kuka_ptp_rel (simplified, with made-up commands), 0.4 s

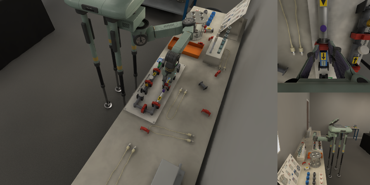R joints -32 101 83 129 77 89 -3, 534 -203 83, 0 0 -100, -100 7 0, 27. Torso joints 619. Base. Camera 689 -1024 1080, -25 53 -81, 91 41 -1

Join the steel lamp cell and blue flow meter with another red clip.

PTP_REL {A1 0.15, A2 -0.62, A3 1.45, A4 0.23, A5 1.36, A6 -0.75, A7 -0.16}
GRIP(0.0)
